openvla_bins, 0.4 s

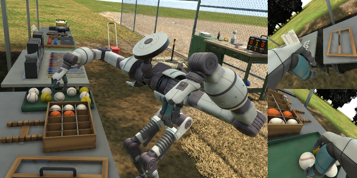R -548 11 1688, -10 93 35, -63 21 -74, 49, tips 21 10 153, 21 106 155, 9 54 93. L 145 123 887, -9 93 35, 72 -19 67, 15, tips 21 -40 154, 34 -75 155, 9 -75 155. Base. Camera 756, 10 -93 -36

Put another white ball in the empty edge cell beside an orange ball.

126 150 137 128 128 128 106 128 128 128 128 128 128 128 128 128 128 128 128 128 128 128 32 128 128 128 128 128 128 128 128 128 128 128 128
